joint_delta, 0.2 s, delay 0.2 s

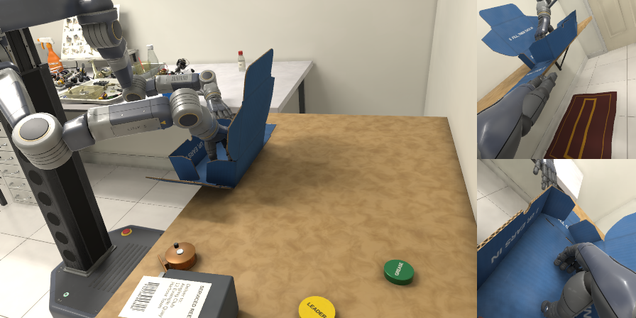R joints 20 65 -72 57 89 -64 -64, 581 -23 777, 12 1 -99, 3 100 2, 64, tips 14 6 123, 21 86 125, 4 85 125, -13 86 122, -27 88 109. L joints 104 33 -86 84 91 -76 -78, 396 300 708, 15 -34 -93, -61 71 -36, 29, tips 56 -104 74, 27 -143 97, 4 -153 102, -18 -145 97, -40 -123 85. Torso joints 485. Base. Camera 990 -797 1246, -38 80 -46, 92 37 -12

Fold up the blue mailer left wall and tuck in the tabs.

R499488501486504505480497t501503501i500498501m500500500r500500500 L476492503454499516465499t501500500i500501501m500500500r500501501l501501500 T499 B500500500
